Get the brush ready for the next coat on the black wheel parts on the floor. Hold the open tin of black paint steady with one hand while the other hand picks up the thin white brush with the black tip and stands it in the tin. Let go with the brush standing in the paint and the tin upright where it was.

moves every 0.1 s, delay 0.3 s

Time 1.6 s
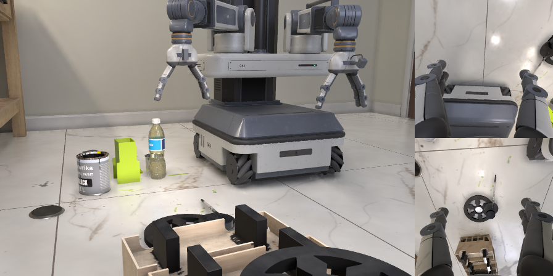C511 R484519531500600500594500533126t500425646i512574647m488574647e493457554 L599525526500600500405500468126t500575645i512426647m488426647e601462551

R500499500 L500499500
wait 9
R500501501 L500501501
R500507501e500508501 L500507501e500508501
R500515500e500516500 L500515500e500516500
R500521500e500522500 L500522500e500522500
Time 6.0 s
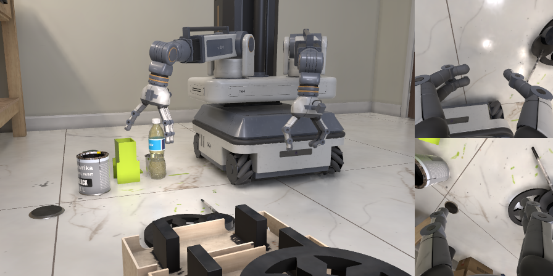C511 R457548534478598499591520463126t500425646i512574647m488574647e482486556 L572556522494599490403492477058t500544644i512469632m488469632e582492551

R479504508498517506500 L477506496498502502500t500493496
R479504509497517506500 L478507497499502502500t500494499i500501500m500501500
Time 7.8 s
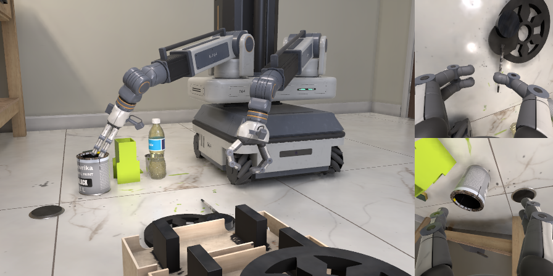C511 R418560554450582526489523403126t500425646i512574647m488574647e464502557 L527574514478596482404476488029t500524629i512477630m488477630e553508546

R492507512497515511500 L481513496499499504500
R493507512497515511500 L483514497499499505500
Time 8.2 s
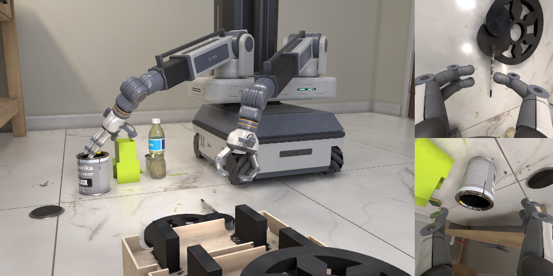C511 R413564559445576534464515408126t500425646i512574647m488574647e462508557 L518579513473594480405471488029t500524629i512477630m488477630e547514545

R499506508497510509500 L491515498499497505500
R500504505498507507500 L496511499499498504500
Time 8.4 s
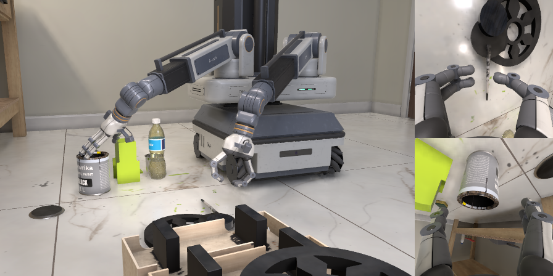C511 R411565561443573537456511411126t500425646i512574647m488574647e461512557 L515582512471594480406468488029t500524629i512477630m488477630e545517545

R500502503499504504500 L500505500500499502500
hold
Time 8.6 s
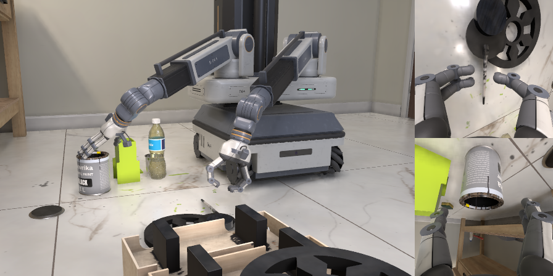C511 R410567564441569542445504417126t500425646i512574647m488574647e461515557 L512587512468592478408464485029t500524629i512477630m488477630e544521545

hold
hold
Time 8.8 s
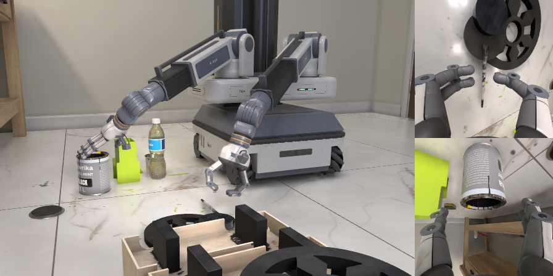C511 R410568565440567544441500419126t500425646i512574647m488574647e462517557 L511589511466591477409462485029t500524629i512477630m488477630e544524545

hold
L500498500
R501497500 L500497500
hold
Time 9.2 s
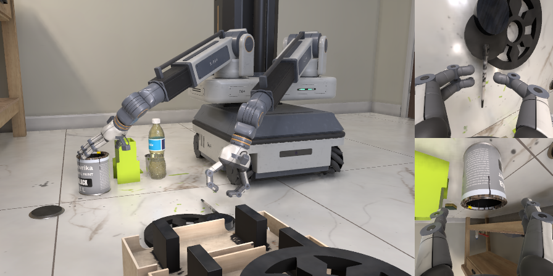C511 R410569565440567544441500420126t500425646i512574647m488574647e462518557 L511589511465591478409462484029t500524629i512477630m488477630e544525545

R500497500
hold
hold
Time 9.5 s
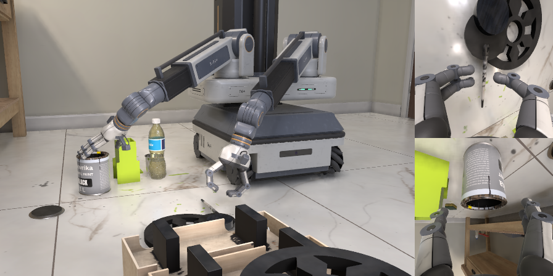C511 R410568565440567544441500420126t500425646i512574647m488574647e462518557 L511589511465591478409462484029t500524629i512477630m488477630e544525545

R497508503 L496505501
R492517506 L492511502
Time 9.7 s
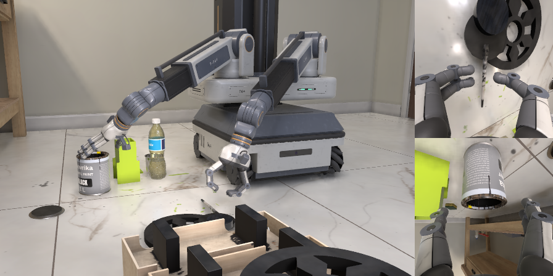C511 R410568565440567544441500419126t500425646i512574647m488574647e462518557 L511589511465591478409462484029t500524629i512477630m488477630e544524545

R489523508 L490516501
R488524508 L491517500500501501500
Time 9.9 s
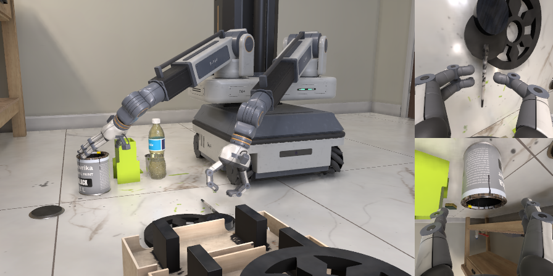C511 R410568565440567544441500419126t500425646i512574647m488574647e462517557 L511589511465591478409462484029t500524629i512477630m488477630e544524545

R489522508 L492516499
R490519507 L493515500
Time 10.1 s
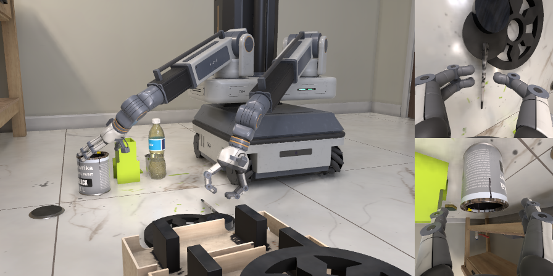C511 R409571566440567544441500420126t500425646i512574647m488574647e460521557 L510591512465591478409462484029t500524629i512477630m488477630e543527545

R491515506 L494513500
R493512506 L495510499
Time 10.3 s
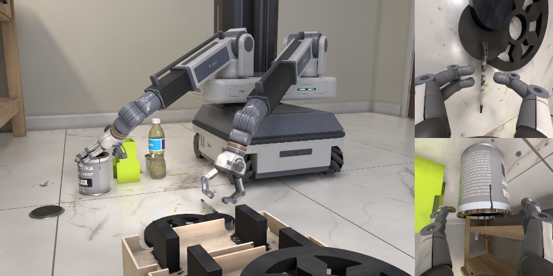C511 R407576568440567544441500420126t500425646i512574647m488574647e458526558 L508594512465591478409462484029t500524629i512477630m488477630e541530544

R495508504 L496507499
R497504503 L498504499
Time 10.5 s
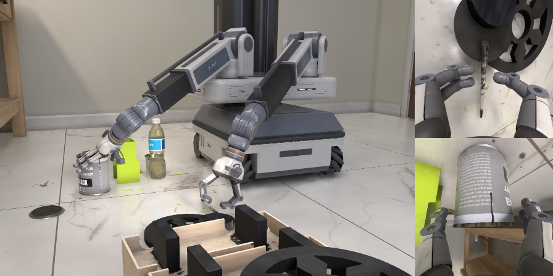C511 R404582570440567544441500420126t500425646i512574647m488574647e456529559 L506599512465591478409461485029t500524629i512477630m488477630e540534544

L499501500
hold
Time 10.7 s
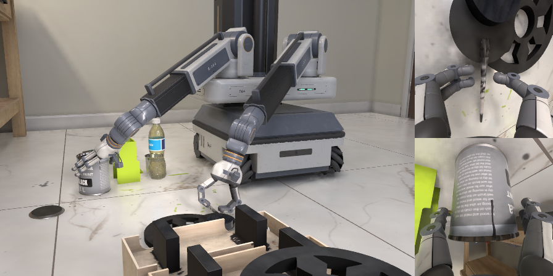C511 R402585571440567544441500419126t500425646i512574647m488574647e454532560 L505602511465591478409461485029t500524629i512477630m488477630e539536544

R500499500
hold
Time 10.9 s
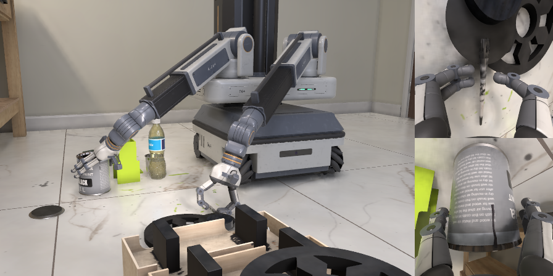C511 R401587572440567544441500419126t500425646i512574647m488574647e453533561 L504603511465591478409461485029t500524629i512477630m488477630e538537543

Rt500504500i500496500m500496500 Lt500497500i500504500m500504500
Rt500505500i500495500m500495500 Lt500496500i500505500m500505500
hold
Rt500504500i500496500m500496500 Lt500497500i500505500m500505500
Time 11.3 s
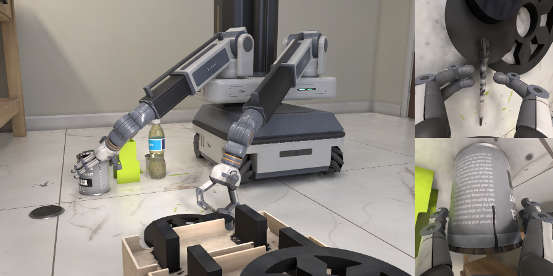C511 R401587572440567544441500419126t500425646i512574647m488574647e453534561 L504603511465591478409461485029t500524629i512477630m488477630e538537543

Rt500504500i500496500m500496500 Lt500497500i500505500m500505500
Ri500496500m500496500 Lt500497500i500505500m500505500
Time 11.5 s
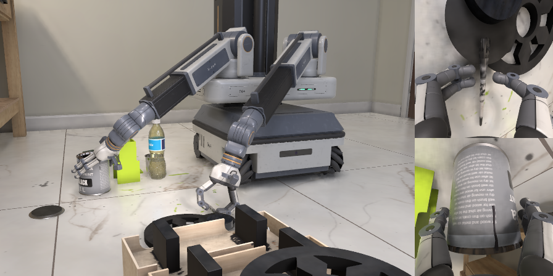C511 R401587572440567544441500419126t500427646i512572647m488572647e453534561 L504603511465591478409461485027t500523629i512479630m488479630e538537543

Rt500503500i500496500m500496500 Lt500496500i500505500m500505500
Rt500503500i500496500m500496500 Lt500496500i500505500m500505500
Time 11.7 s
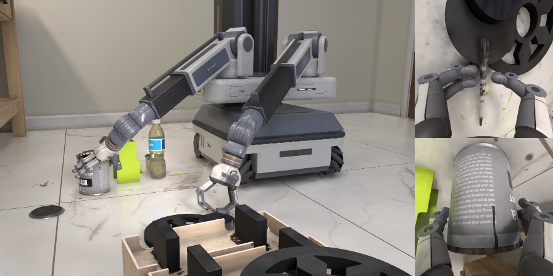C511 R401587572440567544441500419121t500430646i512568647m488568647e453534561 L504603511465591478409461485021t500520630i512482630m488482630e538537543

Ri500496500m500496500 Lt500496500i500505500m500505500
Rt500503500i500496500m500496500 Lt500496500i500505500m500505500
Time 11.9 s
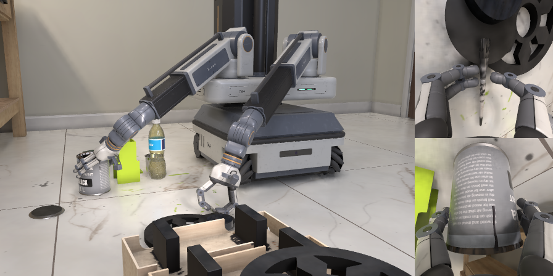C511 R401587572440567544441500419115t500433646i512565647m488565647e453534561 L504603511465591478409461485016t500518630i512485630m488485630e538537543

Rt500503500i500496500m500496500 Lt500496500i500505500m500505500
Rt500499500i500496500m500496500 Lt500500499i500501500m500500499
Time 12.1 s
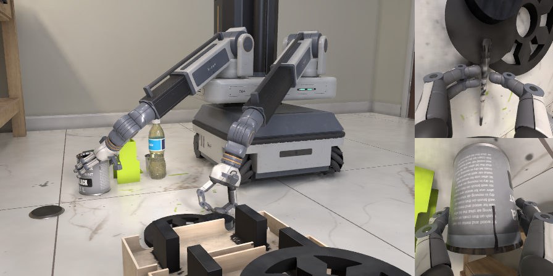C511 R401587572440567544441500419111t500435646i512563647m488563647e453534561 L504603511465591478409461485011t500516630i512488630m488488630e538537543

Ri500496500m500496500 Lt500498497i500502498m500501498
Rt500502500i500500499m500500499 Lt500495496i500504497m500503497
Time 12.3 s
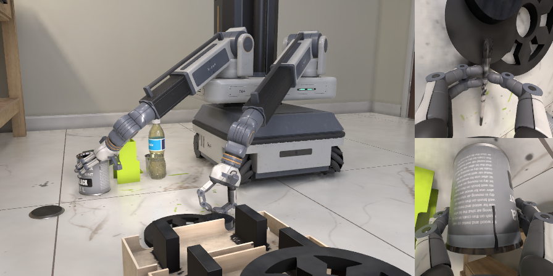C511 R401587572440567544441500419108t500436646i512560647m488560647e453534561 L504603511465591478409461485007t500515630i512490631m488490631e538537543

Rt500507501i500497501m500497501 Lt500493496i500505497m500504498
Rt500512501i500493501m500493501 Lt500494497
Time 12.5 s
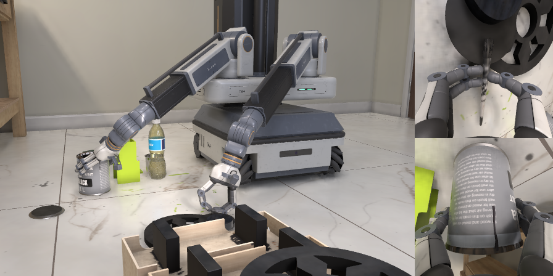C511 R401587572440567544441500419106t500436646i512559647m488559647e453534561 L504603511465591478409461485006t500514631i512491631m488491631e538537543

R500498500t500512502i500491502m500491502 L501497500i500505497m500505498
Rt500513501i500489501m500489501 L502491500499500500500t500494497
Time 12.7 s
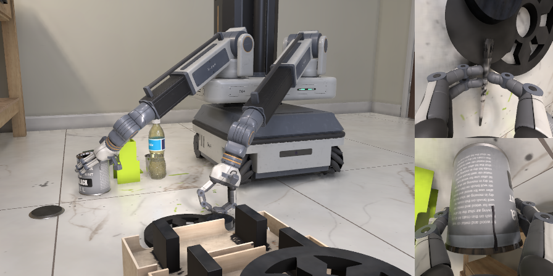C511 R401587572440567544441500419106t500435646i512558647m488558647e453534561 L504603511465591478409461485006t500514629i512491631m488491630e538537543

L505484500498499501500i500506497
L516476501498499501500
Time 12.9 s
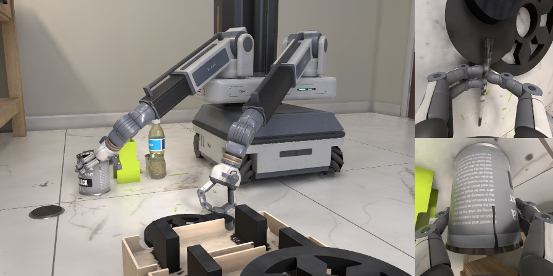C511 R401587572440567544441500420104t500438646i512559647m488558647e453534561 L504603511465591478409461485005t500513629i512491630m488492630e538537543

Rm500491501 L528471502498498500500
L539473503498498498500
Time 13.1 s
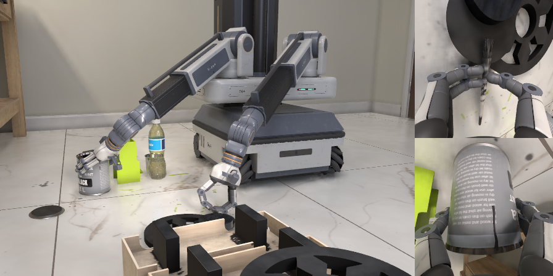C511 R401587572440567544441500420103t500438646i512558647m488558647e453533561 L505603511465591478409461485005t500513629i512491630m488492630e539536544

L546480504499497496500
L550486504499497495500
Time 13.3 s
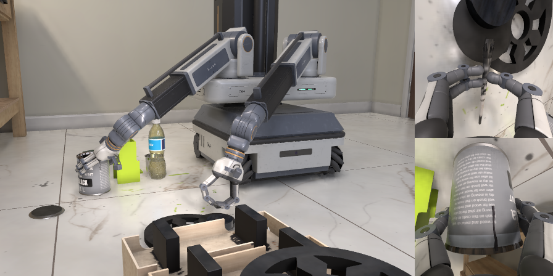C511 R401587572440567544441500420103t500438645i512557647m488557647e453534561 L508597511464590476410460485004t500513629i512492630m488492630e542532545

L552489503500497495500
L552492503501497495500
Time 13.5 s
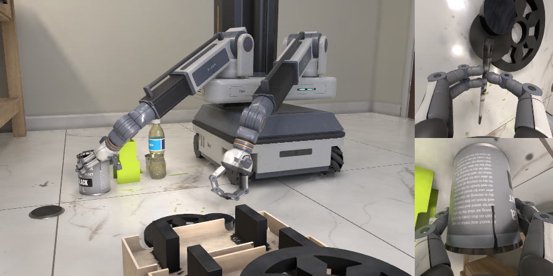C511 R401587572440567544441500420103t500437645i512557647m488557647e453534561 L516591512466590474409461484004t500513629i512492630m488492630e548527548

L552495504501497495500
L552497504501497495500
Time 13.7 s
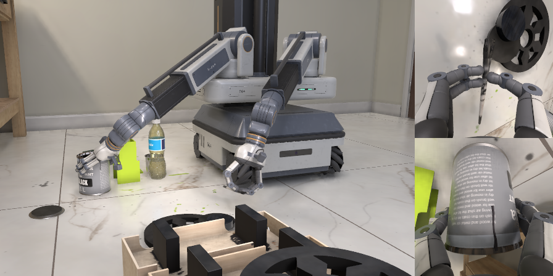C511 R401587572440567544441500420103t500437645i512557647m488557647e453534561 L527588513469591473408464482004t500513629i512492630m488492630e556524550

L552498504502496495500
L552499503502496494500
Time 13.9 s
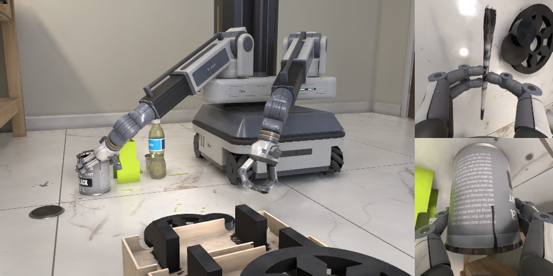C511 R401587572440567544441500420103t500437645i512557647m488557647e453534561 L538587514473592473408467480003t500513629i512492630m488492630e564521551

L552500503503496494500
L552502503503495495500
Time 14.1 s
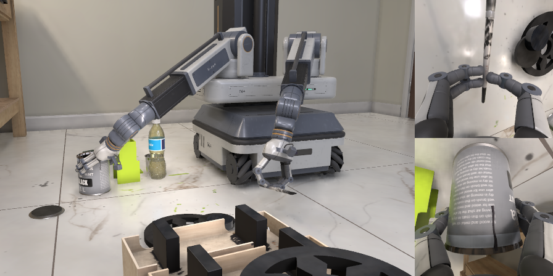C511 R401587572440567544441500420103t500437645i512557647m488557647e453534561 L550586515477593473407471477003t500512629i512493630m488493630e572520553

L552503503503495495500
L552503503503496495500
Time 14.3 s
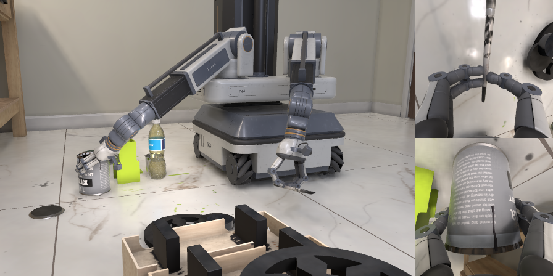C511 R401587572440567544441500420103t500437645i512557647m488557647e453534561 L558586515480594474407474475003t500512629i512493630m488493630e579519553

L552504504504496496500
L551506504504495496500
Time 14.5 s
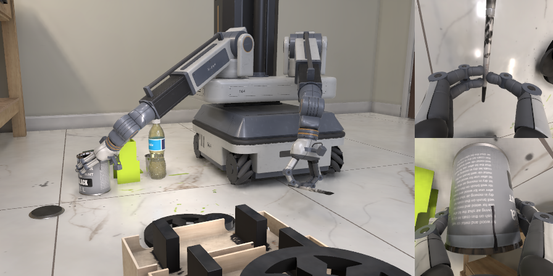C511 R401587572440567544441500419103t500437645i512557647m488557647e453534561 L572587516486596476407479470003t500512629i512493630m488493630e586519553

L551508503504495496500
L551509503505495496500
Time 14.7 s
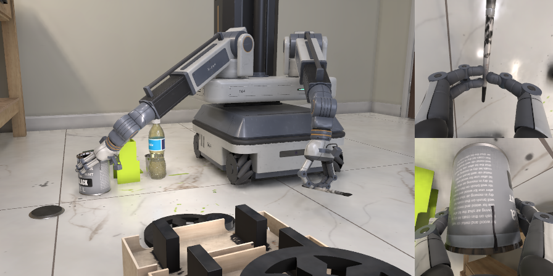C511 R401587572440567544441500419103t500437645i512557647m488557647e453534561 L584588517490597477407483467003t500512629i512493630m488493630e594520553

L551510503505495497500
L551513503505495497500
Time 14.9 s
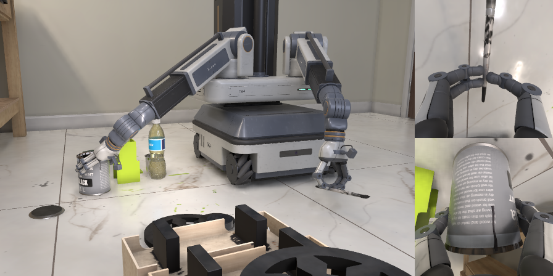C511 R401587572440567544441500419103t500437645i512557647m488557647e453534561 L595589517493598480408486463003t500512629i512493630m488493630e601520552

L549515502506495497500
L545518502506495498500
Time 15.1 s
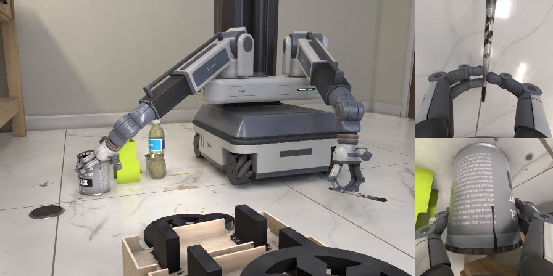C511 R401587572440567544441500419103t500437645i512557647m488557647e453534561 L606592518496599483409490459003t500512629i512493630m488493630e609522551

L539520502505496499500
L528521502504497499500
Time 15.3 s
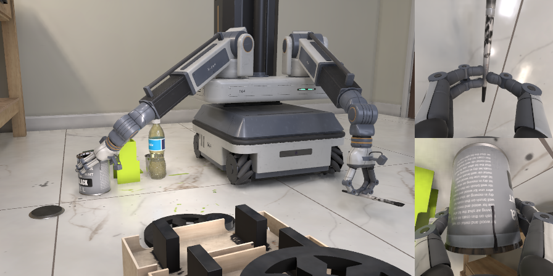C511 R401587572440567544441500419103t500437645i512557647m488557647e453534561 L617595519499599487411493456003t500512629i512493630m488493630e617524550

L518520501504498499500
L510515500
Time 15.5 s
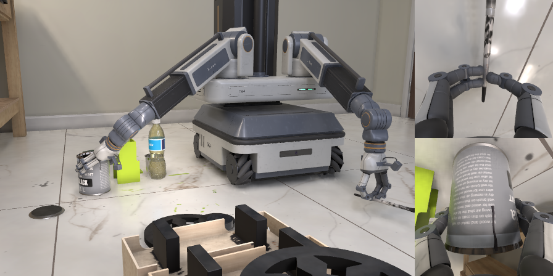C511 R401587572440567544441500420103t500437645i512557647m488557647e453534561 L627599519501600492412497452003t500512629i512493630m488493630e625528547

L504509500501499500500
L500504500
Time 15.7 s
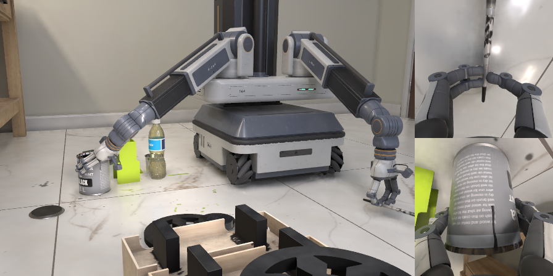C511 R401587572440567544441500419103t500437645i512557647m488557647e453534561 L634603520501600495413498450003t500512629i512493630m488493630e630532545

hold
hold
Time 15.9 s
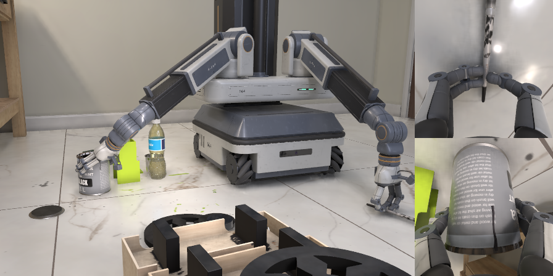C511 R401587572440567544441500419103t500437645i512557647m488557647e453534561 L637607520501600497414500449003t500512629i512493630m488493630e632535544

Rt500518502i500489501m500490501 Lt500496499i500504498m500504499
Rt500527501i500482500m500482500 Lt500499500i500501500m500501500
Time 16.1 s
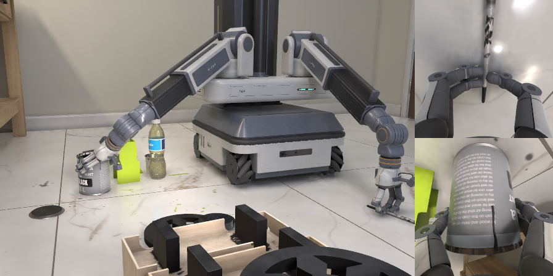C511 R401587572440567544441500419103t500437645i512557647m488557647e453534561 L637608520501600498414500449002t500512629i512493630m488493630e632536543

Rt500532500i500478500m500479500 Lt500501500i500499500m500499500
Rt500533500i500477500m500477500 Lt500502500i500498500m500498500
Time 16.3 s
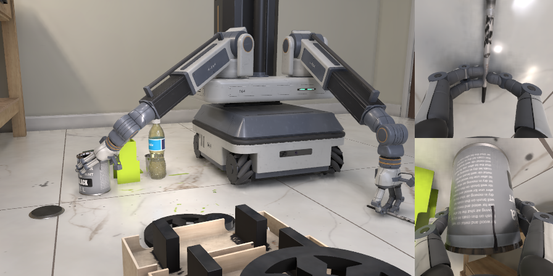C511 R401587572440567544441500419103t500437645i512557647m488557647e453534561 L637608520501600498414500449002t500512629i512493630m488493630e632536543

Lt500504500i500496500m500496500
Ri500477500 Lt500505500i500495500m500495500
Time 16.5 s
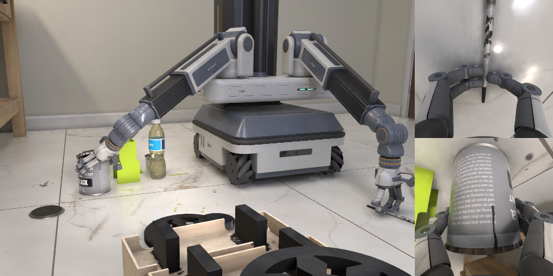C511 R401587572440567544441500419102t500438646i512557647m488557647e453534561 L637608520501600498414500449002t500512629i512493630m488493630e632536543

L500499500t500512500i500486500m500486500
Lt500508501m500488501
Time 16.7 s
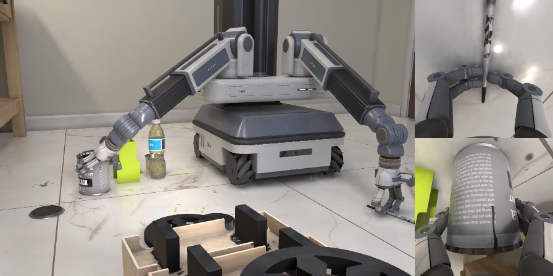C511 R401587572440567544441500419101t500438646i512556647m488556647e453534561 L637608520501600498414500449005t500513629i512491630m488492630e632536543

Li500491501
Lt500502502
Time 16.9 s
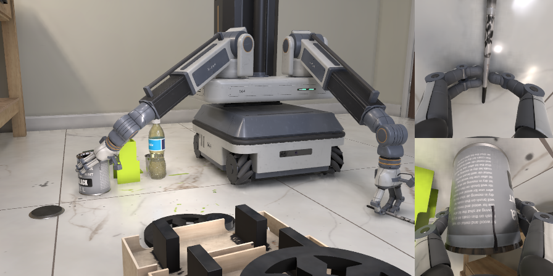C511 R401587572440567544441500419101t500438646i512556647m488556647e453534561 L637609520501600498414500449011t500516629i512489630m488489630e632536543

hold
Lt500501501
